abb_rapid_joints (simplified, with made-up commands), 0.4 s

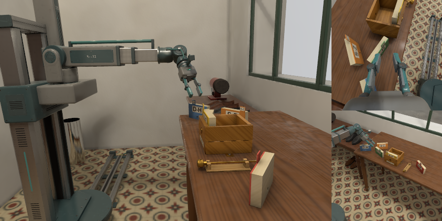R joints 5 88 51 93 -41 -72 -105, 706 -196 937, 24 -65 -73, -95 -32 -2, 32. Torso joints 630. Camera 596 -1184 1090, -2 97 -22, 100 1 -5
MoveAbsJ [4.6,88.3,51.0,93.1,-41.0,-72.0,-105.4], v10, fine, tool0;
g_MoveTo 32.0;
Set_torso [630.4];

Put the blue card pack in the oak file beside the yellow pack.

MoveAbsJ [-4.9,87.6,33.6,74.5,-39.4,-69.6,-108.2], v300, fine, tool0;
